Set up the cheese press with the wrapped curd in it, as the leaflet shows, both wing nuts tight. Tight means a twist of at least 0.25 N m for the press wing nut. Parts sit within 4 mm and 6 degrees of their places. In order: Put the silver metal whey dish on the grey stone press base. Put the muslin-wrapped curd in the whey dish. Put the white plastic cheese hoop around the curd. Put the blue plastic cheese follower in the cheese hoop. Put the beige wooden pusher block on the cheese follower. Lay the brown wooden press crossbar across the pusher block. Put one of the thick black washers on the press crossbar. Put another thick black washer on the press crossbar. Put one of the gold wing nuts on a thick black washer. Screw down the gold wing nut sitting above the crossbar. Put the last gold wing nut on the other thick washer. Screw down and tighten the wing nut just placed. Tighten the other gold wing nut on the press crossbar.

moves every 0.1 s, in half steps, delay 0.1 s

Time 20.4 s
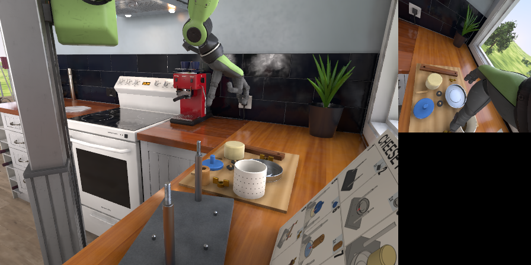C517 R521529431500600500591500542096t515488623i524605624m506606625r490540566e506418383

R520496488504504496500t500502501i500496501m500498500
R542492472508510490500t500510501i500486501m500489500
R560488454512514484500t500511501i500486501m500488500
R570484441516518480500t500513501i500489500m500488500
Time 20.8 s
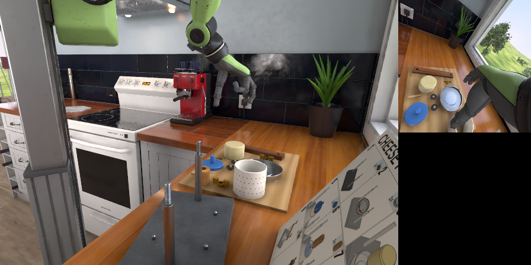C517 R529527426507600505593492535083t515497624i524592626m506597625r490540566e500423369

R577484427518524476500t500512500i500489500m500488500
R579488419518528474500t500512500i500489500m500488500
R573498419516532474500t500511500i500489500m500488500
R565508422514532474500t500511500i500489500m500488500
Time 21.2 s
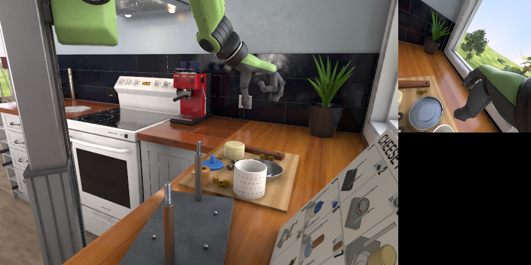C517 R547525409527595515595471514054t515511625i524579626m506582625r490540566e479446345

R557520434512534478500t500510500i500489500m500488500
R532522462508524488500t500509500i500494500m500495500
R512512490t500503500i500497500m500495500
Rt500503500
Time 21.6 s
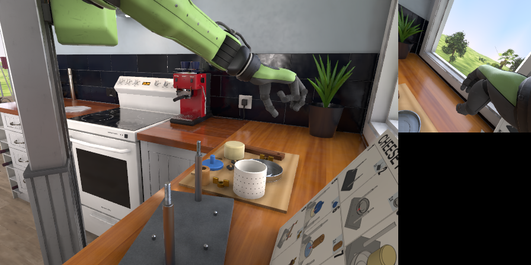C517 R555528399538591515592462496034t515522625i524569626m506571625r490540566e465471342

Rt500503499i500497499m500498499
Rt501513497i499493498m500494498r500500498
Rt500504499i500498499m500498499r500501500
Rt500508498i500497499m500496499r500500498
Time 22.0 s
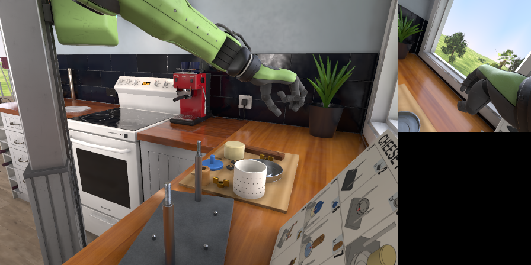C517 R555528400539591515592461496020t516530623i523564624m506566624r490540565e465471342

R504506500502504498500t499495501i501504501m500502501r500500501
R510518502508510496500
R516536502512520496500
R524554508514526500500t500498501
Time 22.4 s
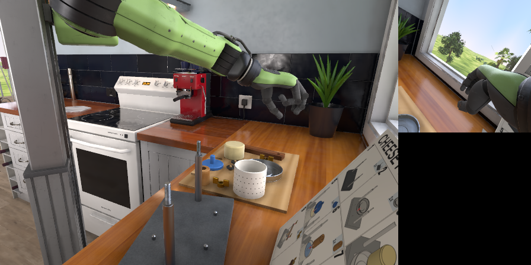C517 R557532400541589516591460487027t515526624i524568625m506568625r490540566e460485346

R534572520508530508500
R544582532500528518500
R546588546494524530500
R542590554490516542500
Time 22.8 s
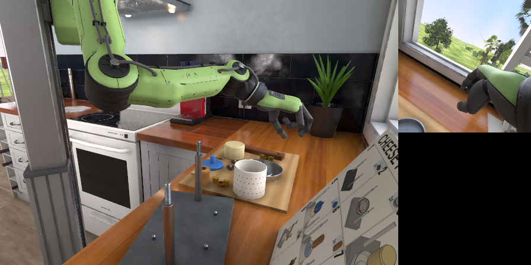C517 R565550406532594510591473467028t515525624i524568625m506568625r490540566e461515374

R534586562488506550500
R527578568488496554500
R519564566490490552500
R512548560494486544500
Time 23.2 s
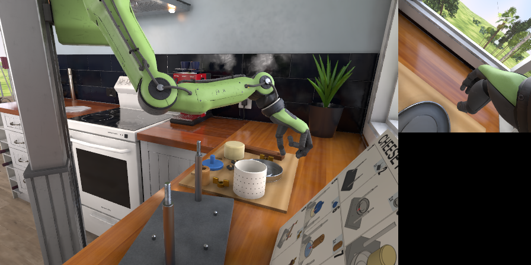C517 R570568420494600502595507469028t515525624i524568625m506568625r490540566e479519403

R506536550496486534500
R502526538498486526500
R500516522498490516500
R498506510
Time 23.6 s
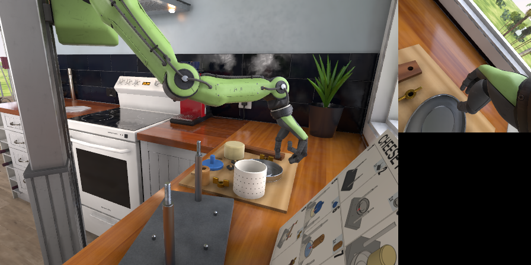C517 R570574429473596497594526478028t515525624i524568625m506568625r490540566e489513415

hold
hold
hold
R502516502500496500500
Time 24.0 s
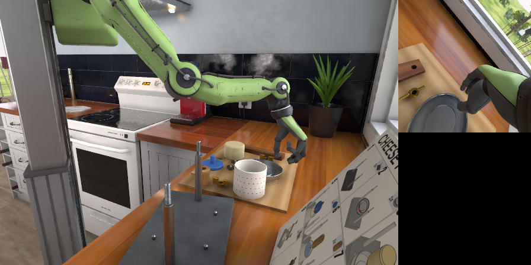C517 R569574429473596497594526478028t515525624i524568625m506568625r490540566e488513415

R502532504500492500500
R502540508500490500500
R502540508500490500500
R500534508500490500500
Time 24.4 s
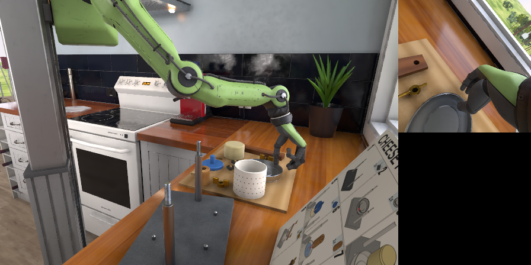C517 R570582430473596496595526485028t515525624i524568625m506568625r490540566e490512417

R500524504500492500500
R500512502
hold
hold
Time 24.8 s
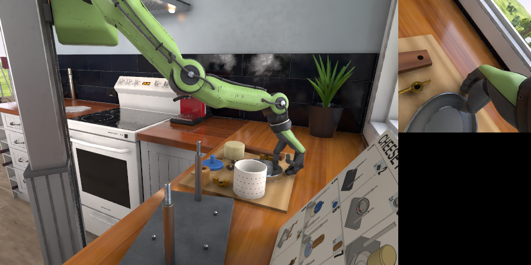C517 R570585431473596495596526488028t515525624i524568625m506568625r490540566e491511419

Rt500505500i500497500m500497500
Ri500496500m500496500
Rt500505500i500496500m500496500
Rt500504500i500495500m500496500
Rt500504500i500495500m500496500
